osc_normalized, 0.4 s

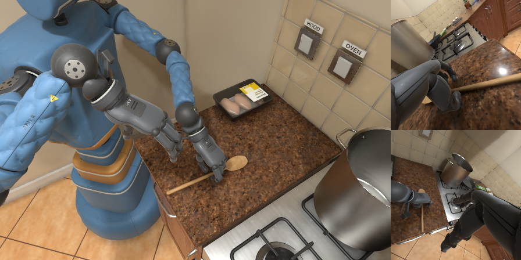R 468 -340 311, 0 0 -100, 100 0 0, 96, tips 17 -13 122, 29 106 123, 6 107 125, -18 107 121. L 592 -223 12, 9 -11 -99, -86 49 -13, 13, tips 17 -26 108, 26 -66 109, 6 -44 75, -13 -40 67. Camera 641 -665 774, -14 62 -77, 97 23 0

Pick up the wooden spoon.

[0.000, 0.000, 0.000, 0.000, 0.000, 0.000, -1.00, 0.000, 0.000, 0.000, 0.000, 0.000, 0.000, 0.000, 0.000, 0.000, 0.000, 0.000, 0.000, 0.002, -0.002, -0.064, 0.000, 0.000, 0.000, 0.72, 0.000, 0.000, 0.000, 0.000, 0.000, 0.000, 0.000, 0.000, 0.000, 0.000, 0.000, 0.000]
